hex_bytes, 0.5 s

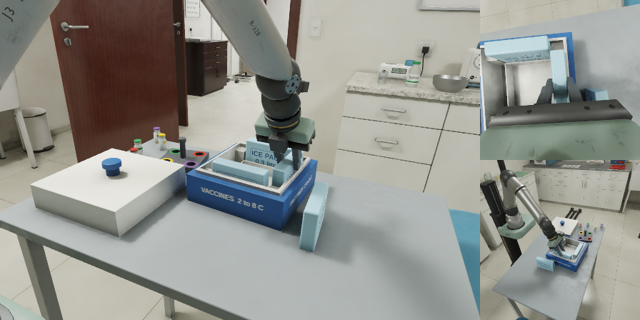R 117 287 648, 22 89 40, 88 0 -48, 28. Camera 1190, 1 40 91, 100 -3 0

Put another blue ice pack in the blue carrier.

7E87F683A8008008009A3
